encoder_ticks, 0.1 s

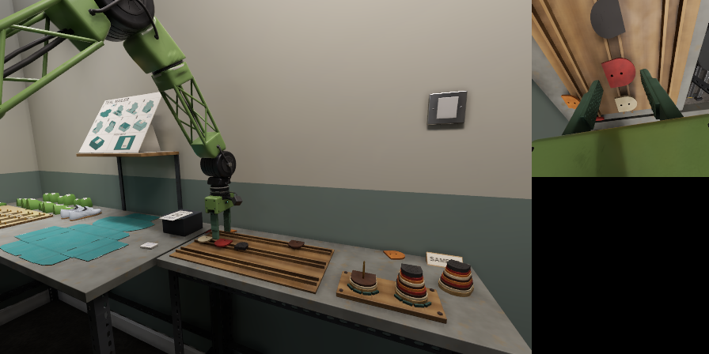R joints -13 41 108 0 31 76, 803 175 52, 0 0 -100, -89 -46 0, 62. Torso joints 592. Base. Camera 408 -524 357, 65 75 -14, 76 -65 -2
1897,2512,3280,2050,2398,2911,62,592,0,0,2048

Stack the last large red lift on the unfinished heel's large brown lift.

1897,2526,3280,2050,2390,2912,62,592,0,0,2048
